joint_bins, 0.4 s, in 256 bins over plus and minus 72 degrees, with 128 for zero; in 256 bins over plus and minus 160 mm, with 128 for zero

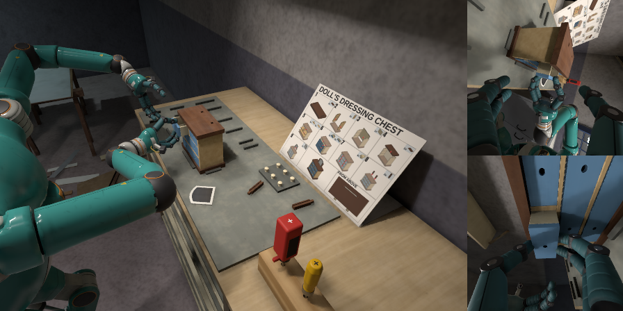R joints 109 15 -90 97 -12 -83 -77, 553 220 140, 91 42 -1, -1 -1 -100, 32, tips 0 -25 145, 12 25 146, -12 24 146. L joints 116 109 -100 99 -13 50 -82, 530 325 187, 39 -79 -48, 23 -42 88, 110, tips 0 64 146, 12 -63 146, -12 -63 146. Torso joints 378. Base. Camera 339 -680 689, 36 72 -60, 89 -45 0

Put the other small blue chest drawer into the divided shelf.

128 128 128 126 128 130 128 35 128 128 128 128 128 128 128 128 128 128 128 128 128 128 128 128 223 128 128 128 128 128 128 128 128 128 128 128 128 128
